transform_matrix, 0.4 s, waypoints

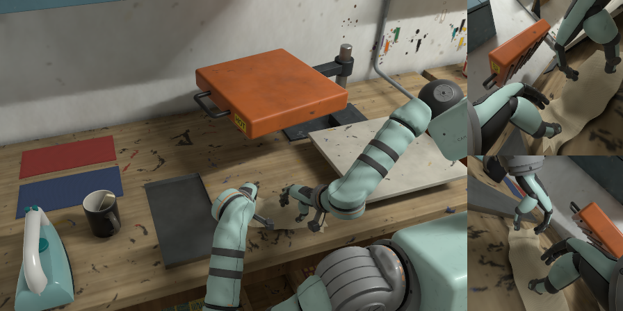R 435 175 43, 27 9 -96, 91 31 29, 41, tips 13 12 105, 18 65 105, 3 66 105. L 479 268 46, 29 -18 -94, -82 46 -34, 40, tips 13 -13 105, 18 -66 106, 3 -66 105. Camera -271 556 832, 75 -24 -61, -32 -95 -1
right matrix: -0.324 0.906 0.271 0.435 0.946 0.311 0.093 0.175 0.000 0.286 -0.958 0.043; gripper: 0.041; thumb: 0.013 0.012 0.105; index: 0.018 0.065 0.105; middle: 0.003 0.066 0.105
left matrix: -0.492 -0.820 0.293 0.479 -0.870 0.460 -0.176 0.268 0.010 -0.342 -0.940 0.046; gripper: 0.040; thumb: 0.013 -0.013 0.105; index: 0.018 -0.066 0.106; middle: 0.003 -0.066 0.105

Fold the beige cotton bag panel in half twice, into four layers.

right matrix: -0.373 0.887 0.271 0.436 0.928 0.356 0.111 0.182 0.002 0.293 -0.956 0.043; index: 0.018 0.065 0.106; middle: 0.003 0.065 0.106
left matrix: -0.542 -0.778 0.316 0.478 -0.840 0.503 -0.204 0.263 0.000 -0.376 -0.927 0.046; gripper: 0.041
